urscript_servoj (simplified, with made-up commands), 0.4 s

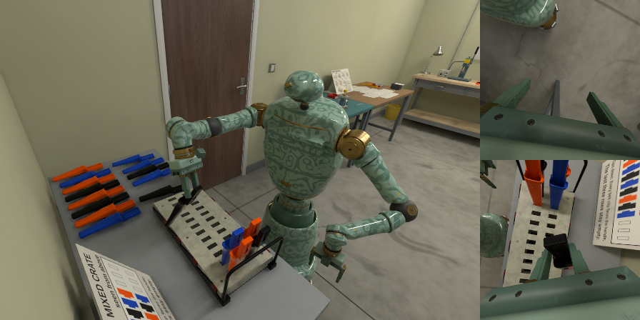R joints 100 12 -57 48 -138 114 -107, 684 -86 1007, 12 38 -92, 96 19 21, 35. L joints 9 55 -32 115 70 -94 68, 339 327 627, 0 0 -100, 0 100 0, 110. Torso joints 229. Base. Camera 1102 440 1515, -68 -54 -49, -64 76 6
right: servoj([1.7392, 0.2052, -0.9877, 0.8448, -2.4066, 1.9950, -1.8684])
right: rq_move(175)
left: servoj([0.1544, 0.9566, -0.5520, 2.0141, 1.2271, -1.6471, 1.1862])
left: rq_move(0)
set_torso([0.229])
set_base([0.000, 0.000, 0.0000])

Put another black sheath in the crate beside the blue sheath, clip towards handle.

right: servoj([1.7656, -0.0300, -0.8792, 0.6156, -2.3692, 1.8538, -1.5627])
right: rq_move(255)
